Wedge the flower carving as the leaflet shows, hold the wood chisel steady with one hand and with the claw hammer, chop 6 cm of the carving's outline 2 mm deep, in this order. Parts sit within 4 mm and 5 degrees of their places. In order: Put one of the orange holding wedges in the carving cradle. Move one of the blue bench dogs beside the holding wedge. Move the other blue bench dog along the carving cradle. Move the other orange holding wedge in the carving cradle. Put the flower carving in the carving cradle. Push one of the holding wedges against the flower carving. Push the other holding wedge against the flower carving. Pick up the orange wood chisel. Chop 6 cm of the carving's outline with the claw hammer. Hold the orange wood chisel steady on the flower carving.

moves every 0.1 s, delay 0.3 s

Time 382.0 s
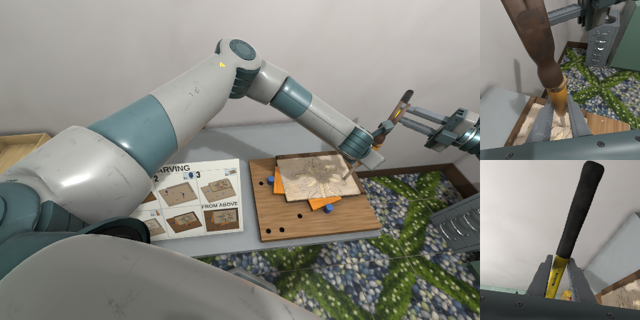C554 R630600382428499569497600498027e635605262 L612641357561571536552499414026e496558353

R499614500495500467500
R501556498497500481500
R501448496500500512500
R498416495505499521500
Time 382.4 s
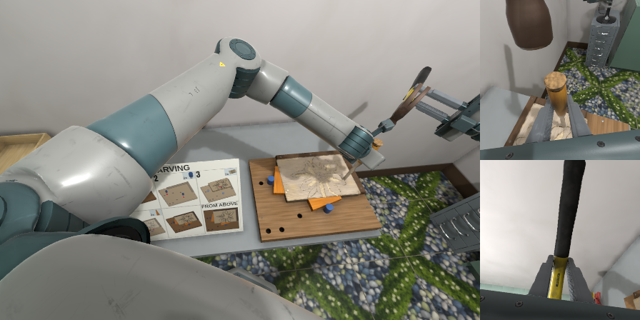C554 R630607383428504569505600499030e635606262 L613641356561571536552499414026e496558353

R497441498505500517500
R495482499
R496500500
hold
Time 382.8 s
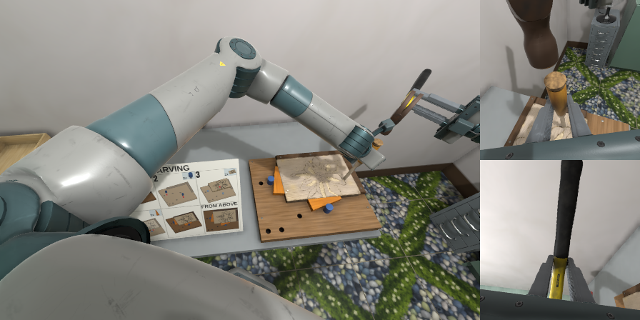C554 R630591382428492569490600500027e636605262 L612641357561571536552499414026e496558353

hold
hold
R498484498500500505500
R498486498
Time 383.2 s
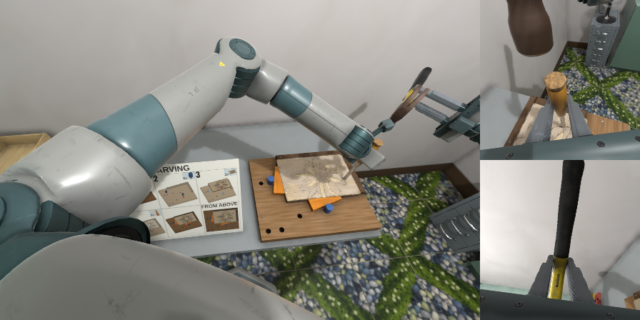C554 R629592382428490569488599501027e635606262 L612641357561571536552499414026e496558353

R499551498497500484500
R501611497494500465500
R502554496496500481500e500497503
R501446495500499513500e502493504
R497404496505499525500
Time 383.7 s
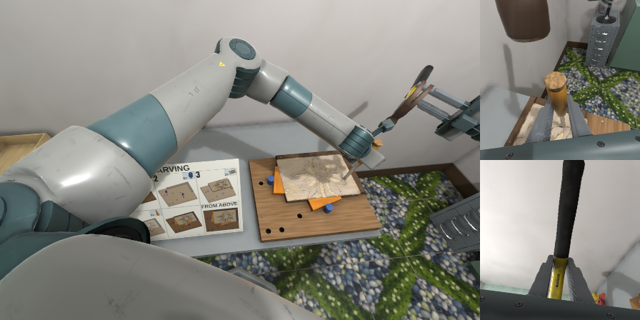C554 R630603382428501569501600501027e636606261 L613641357561571536552499414026e496558353

R496433500
R496539501499499491500
R499614500495499467500
R502556498497500481500
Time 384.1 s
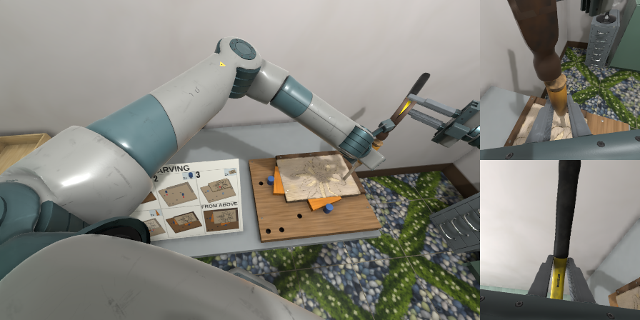C554 R630590381428492569490599501027e636605261 L612641357561571536552499414026e496558353

R502446496500500513500
R497405495504499524500e502495502
R496431498e497498507
R495538499499499490500e493502508
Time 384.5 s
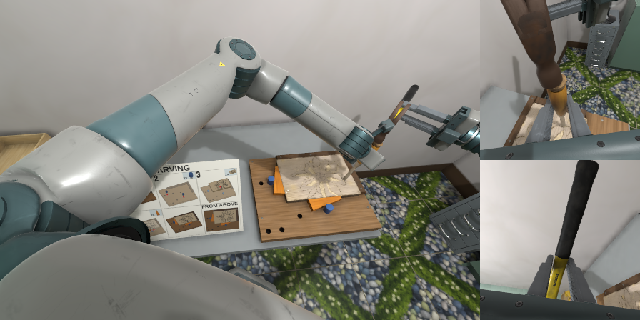C554 R630605382428502569500600497027e636606261 L612641356561571536552499414026e496558353

R499615499496500467500
R501557498497500481500
R501446496501500513500
R497404496505499524500
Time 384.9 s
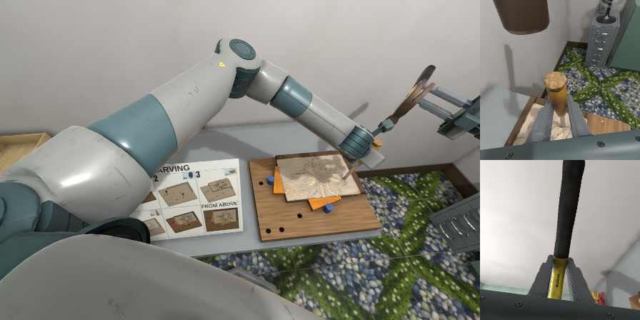C554 R630602382427501569501600500027e635606262 L613641357561571536552499414026e496558353

R496431498
R496538499499499490500
R499615499495500467500
R501556498497500481500
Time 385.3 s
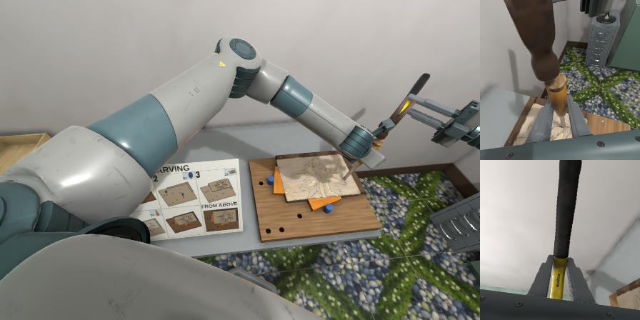C554 R630590381428492569489599501027e636605261 L612641357561571536552499414026e496558353

R501446496501500513500e502494503
R497404495505499524500e500496505
R495432498
R495539500499499490500
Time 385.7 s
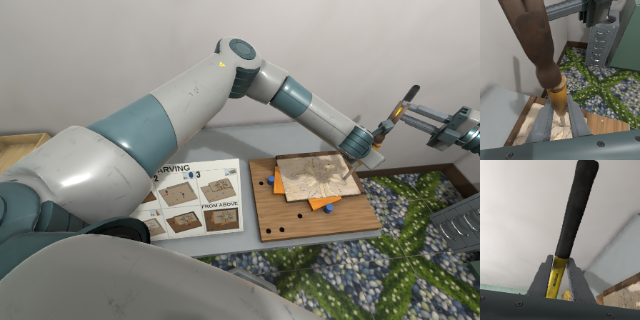C554 R631609382428505569504600497030e636606261 L612641356561571536552499414026e496558353

R499615500495499467500
R502556498497500481500
R502448495500500513500
R497417494503499520500
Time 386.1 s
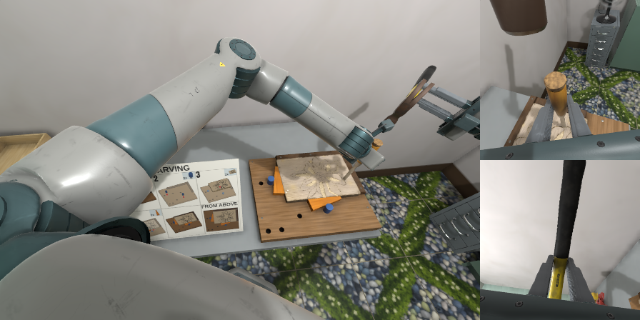C554 R630603382427501569501600501026e635606262 L613641357561571536552499414026e496558353

R496442497505499514500
R495482499
hold
hold
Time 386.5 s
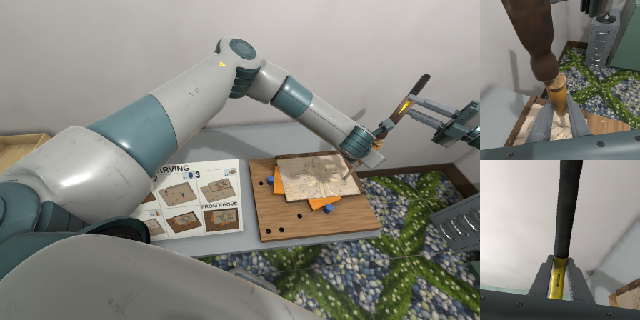C554 R630592381428493569491600500027e636605261 L612641357561571536552499414026e496558353

R498497499499500502500
hold
R498497499499500503500
hold
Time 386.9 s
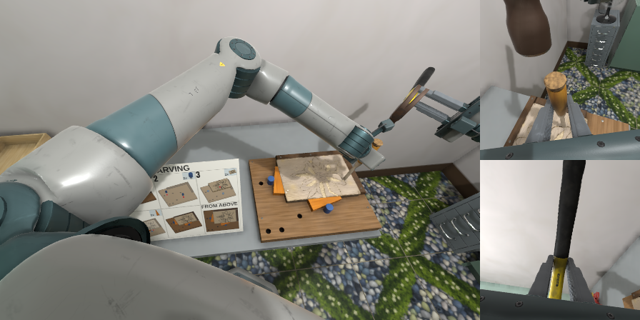C554 R630592381427491568489599502027e635605262 L612641356561571536552499414026e496558353

hold
hold
R499485497500501505500
R499487495
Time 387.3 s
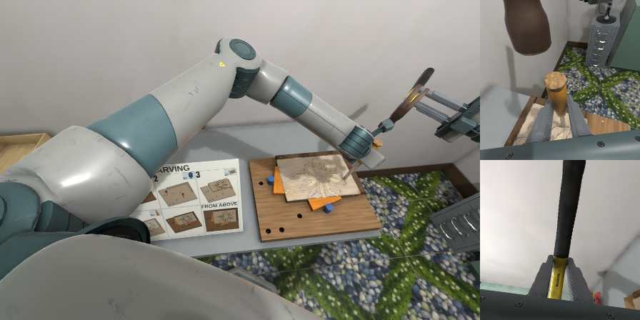C554 R630592381427490568488599502027e635605262 L612641357561571536552499414026e496558353

R500552496496501484500
R502611496493500466500
R501554496496499483500e499498504
R501445495501499517500e499497505
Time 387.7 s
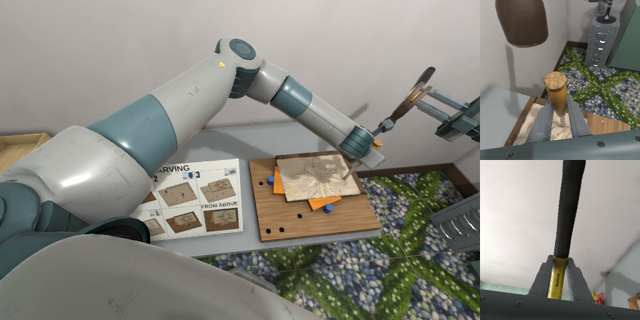C554 R630589381428488569486599502027e636606260 L612641357561571536552499414026e496558353

R496404496506499526500e498498505
R496432500505500517500e497497508
R496539501499499487500
R500615500495499465500
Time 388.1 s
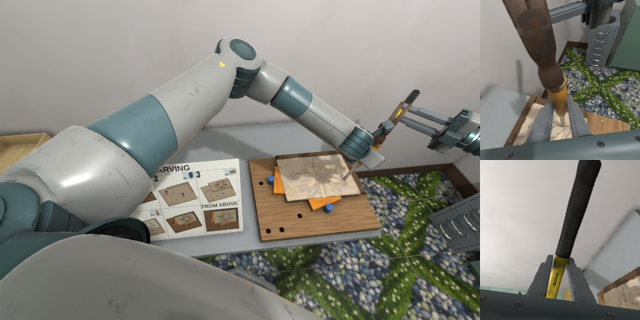C554 R631599381428497569494600498028e636606260 L612641357561571536552499414026e496558353

R502556498497500483500
R502445495501500517500
R496403495505499526500
R495432498505499517500
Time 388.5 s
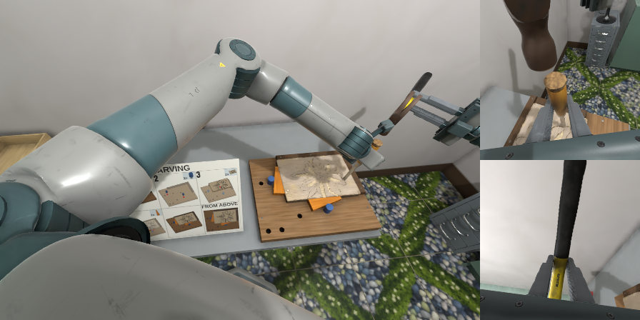C554 R631607382428503569504600500029e635606262 L612641356561571535551499414027e496558353

R495539500499499487500
R499615500495499465500
R501556498497500483500e498499505
R501445495501500517500e499499504
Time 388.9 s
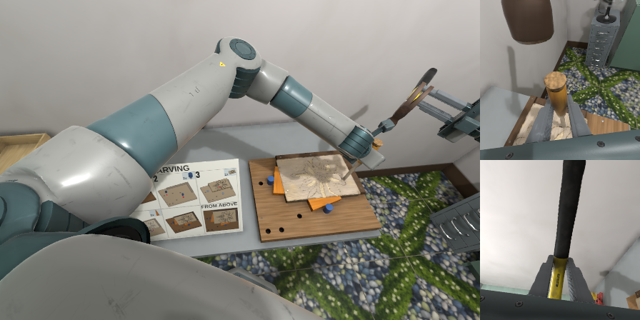C554 R630588381428488569485599501027e636606261 L612641357561571536552499414026e496559353

R497404495505499526500
R495432498505499517500
R496539500499499487500
R499615500495500465500
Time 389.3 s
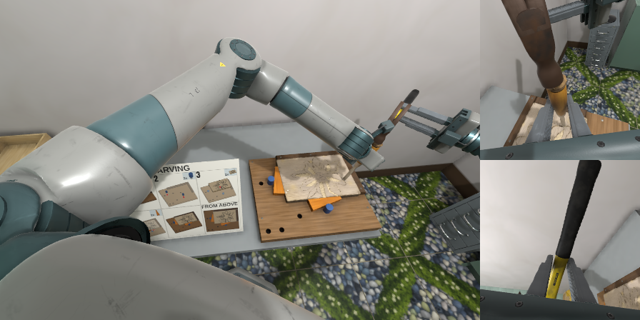C554 R631594381428493569490599500027e635606261 L612641357561571536552499414026e496558353

R502556498497500483500
R502445495501500517500
R496405495505499526500
R495432498505499517500
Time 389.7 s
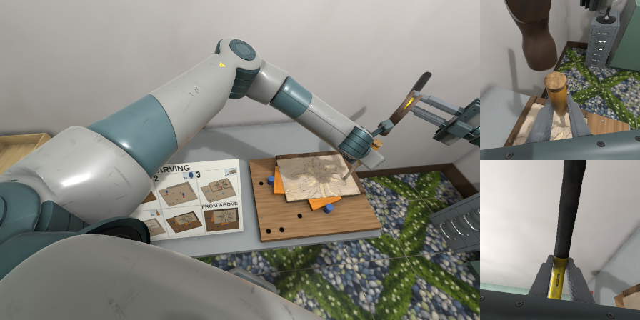C554 R631607382428503569505600500029e635606262 L612641356561571536552499414026e496558353

R495540500498499487500e496499508
R500615500494500465500e495501507
R501556498497500483500e498499504
R501447495501500516500e500497503
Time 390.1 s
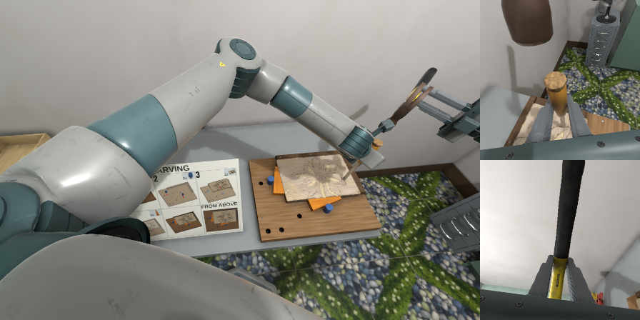C554 R630591381428490569488599501027e636606261 L612641357561571536552499414026e496558354

R497416494505499524500e501497503
R496442497505499515500e499497506
R496483499e498497508
R497500500e497498508
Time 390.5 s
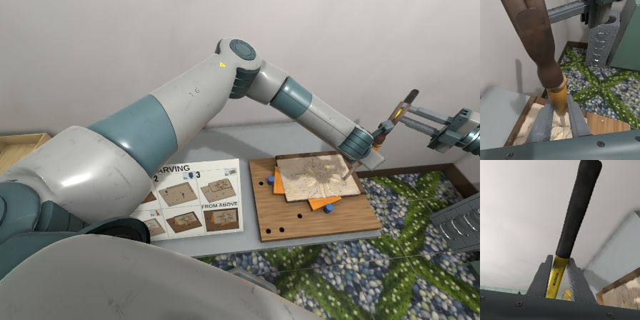C554 R631595381428494569491600500027e635606261 L612641357561571536552499414026e496558353

hold
hold
R498497499
hold
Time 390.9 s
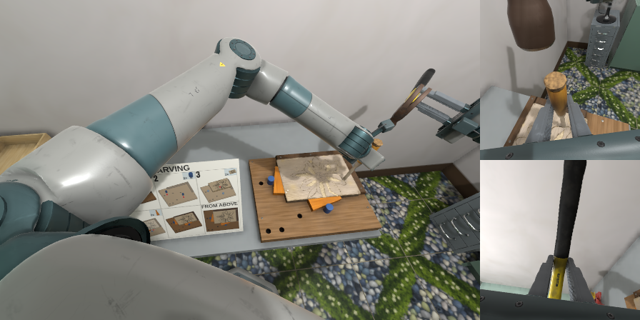C554 R630592381427490568488599502027e635606262 L612641356561571536552499414026e496558353

R498491499499500504500
R497480499500500507500 L498501499
R498517499498500496500
R500596499494500470500
R502595497494500471500
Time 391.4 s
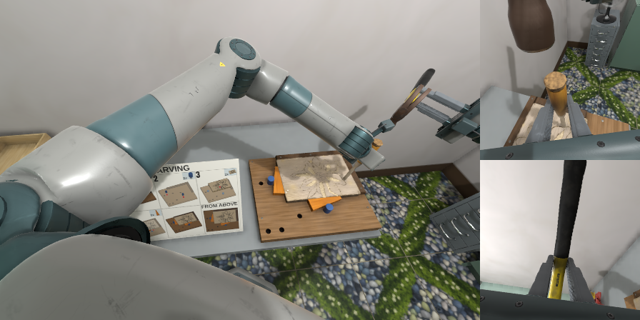C554 R630590381428488568486599502027e635606262 L612641356561571536552499414026e496558353

R501496496499500501500
R498417494503499524500
R496406498506500527500
R496482500502500504500e496499509
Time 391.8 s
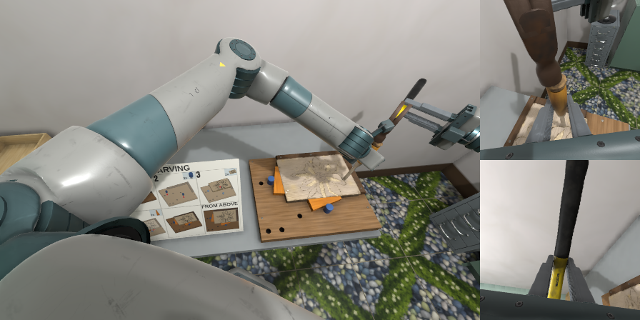C554 R631609381428506569505600498031e635606261 L612641356561571536551499414026e496558353

R498593501495499472500
R501597499495499470500
R501497497500499501500
R498415494503499525500
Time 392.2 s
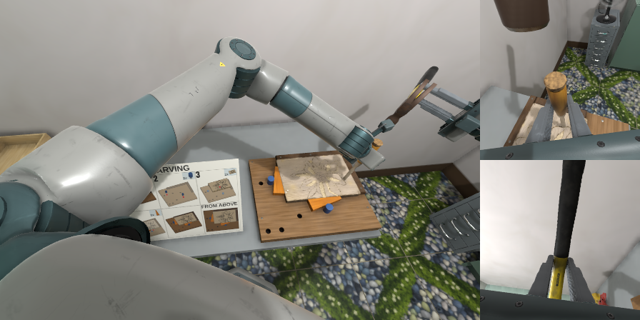C554 R631591381428490569488599501027e635606261 L612641357561571536552499414026e496559353

R495406496505500527500
R495481499502500504500
R498593500496500472500
R501598499
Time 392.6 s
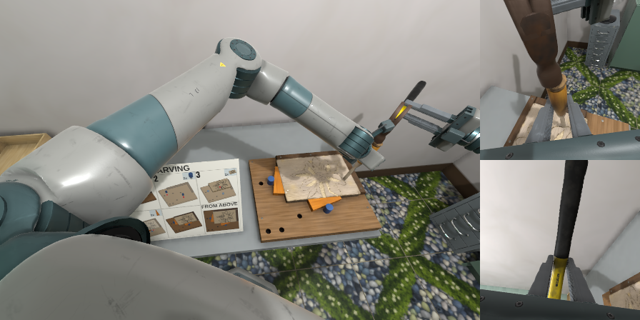C554 R631591381428490569487599501027e635606261 L612641357561571536552499414026e496558353

R502497497500499501500e499496505
R498416494503499525500e499498505
R495406497505499528500
R495481500502499504500
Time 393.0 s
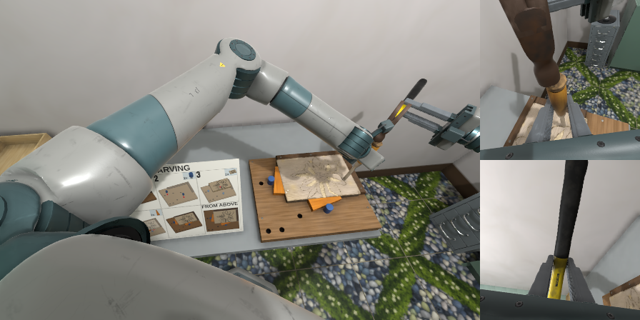C554 R631609381428505569505600498030e635606261 L612641356561571536552499414026e496558353

R498593500496499472500
R501598499
R502497496500500501500
R499415494503500525500
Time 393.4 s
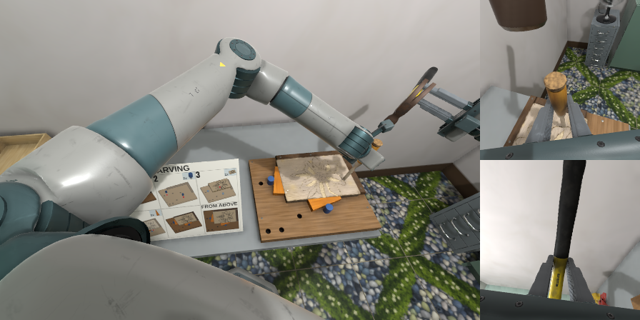C554 R631597381428495569494600501027e635606262 L613641357561571536552499414026e496559353

R495405496505500527500
R495481499502499504500
R497593501496499472500e495500509
R501598499e496500508
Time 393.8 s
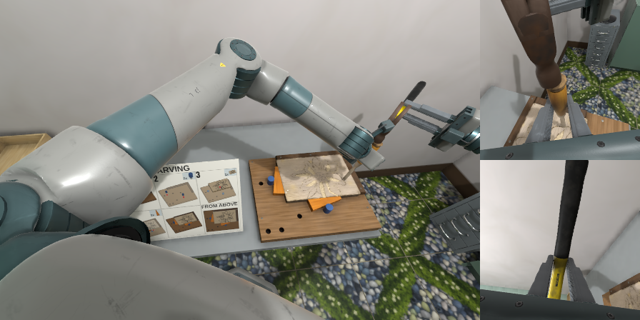C554 R631591381428490569487599501026e635606261 L612641357561571536552499414026e496558353

R501497497500500501500
R498425494502499521500
R496424496504499520500
R496464498502499509500
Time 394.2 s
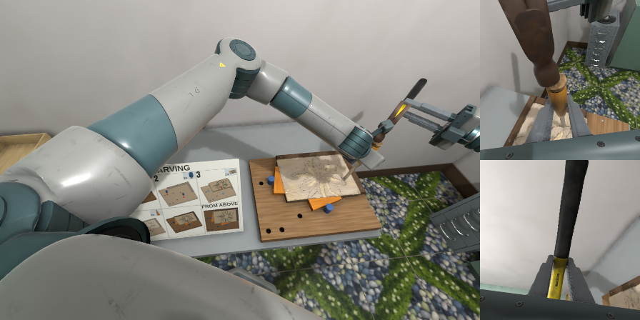C554 R631609381428504569503600498030e635607262 L612641356561571536551499414026e496558353

hold
R498501500
L498501499
hold
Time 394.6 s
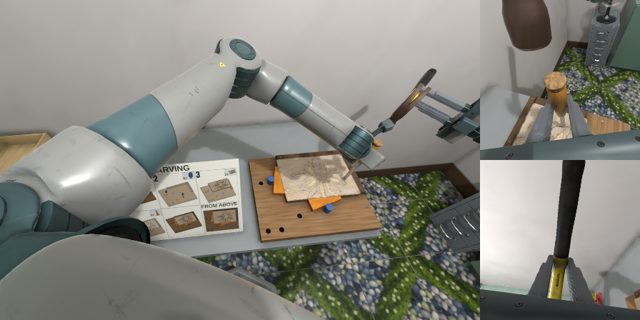C554 R631592381428490569487599501027e635606261 L612641357561571536552499414026e496558353

hold
R498496498 L498499499
R500497496 L498496499
R501497493 L499493497500502501500
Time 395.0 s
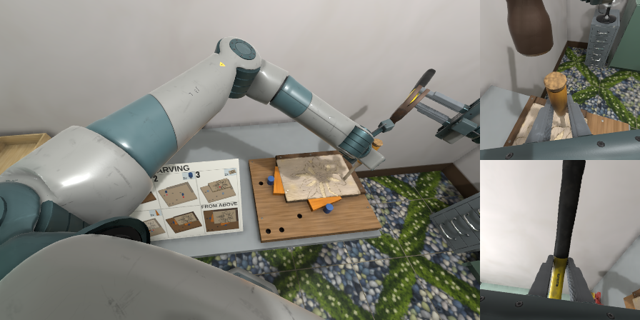C554 R631592381428490568488599502027e635606261 L612641356561571536552499414026e496558353

R503496491 L501490494499503501500
R502496491 L503489492499504500500
R501496493 L503491491499504500500
L501494494500503500500
